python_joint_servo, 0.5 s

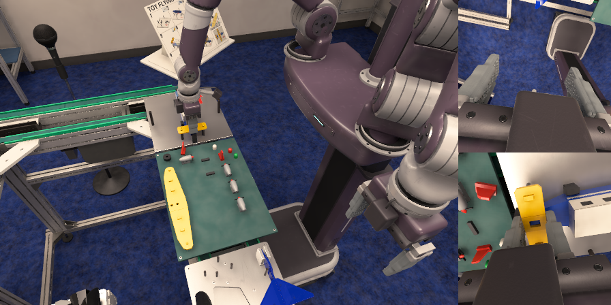R joints 2 42 29 95 -1 15 0, 430 -203 992, 0 -1 -100, -2 -100 1, 32. L joints 48 -1 17 121 0 43 -48, 252 399 1234, 0 0 -100, 0 -100 0, 94. Torso joints 907. Base. Camera 563 522 1685, -23 -62 -75, -95 32 3
right.servo_j([0.036, 0.726, 0.505, 1.654, -0.022, 0.255, 0.002])
right.gripper.move(0.032)
left.servo_j([0.833, -0.019, 0.291, 2.116, 0.000, 0.754, -0.833])
left.gripper.move(0.094)
torso.move(0.907)
base.move(0.000, 0.000, 0.000)

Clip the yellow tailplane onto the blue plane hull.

right.servo_j([0.038, 0.753, 0.511, 1.636, -0.021, 0.241, -0.002])
right.gripper.move(0.026)
left.servo_j([0.830, -0.018, 0.291, 2.115, -0.001, 0.754, -0.829])
